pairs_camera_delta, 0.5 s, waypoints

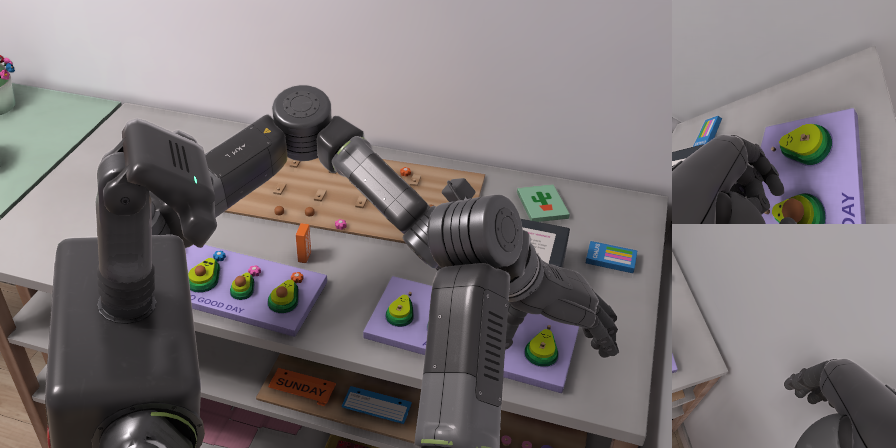R 238 134 940, 3 77 63, 98 -16 14, 96, tips 15 -12 123, 21 106 124, 4 106 125, -13 107 122, -28 104 102. L 256 166 1340, 3 78 63, -98 13 -11, 11, tips 17 -28 107, 17 -65 108, 6 -43 73, -10 -41 64, -21 -39 58. Base. Camera 1034, -3 -77 -63

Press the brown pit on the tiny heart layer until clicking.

R: position x=+0 y=+0 z=+0 | L: position x=+0 y=-2 z=-1 grip=-8 thumb thumb_x=+0 thumb_y=-5 thumb_z=+0 index index_x=+1 index_y=+5 index_z=+0 middle middle_x=+0 middle_y=+0 middle_z=+0 ring ring_x=+0 ring_y=+1 ring_z=+2 little little_x=+0 little_y=+0 little_z=+0 | base forward=+0 left=+0 turn_left=+0.0
